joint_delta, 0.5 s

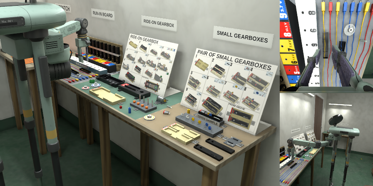R joints -79 99 87 58 83 98 110, 647 497 93, 0 -1 -100, -100 0 0, 34. Torso joints 609. Base. Camera -325 -1261 628, 60 71 -37, 76 -65 -1

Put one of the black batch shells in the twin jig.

R504487509496510483502500
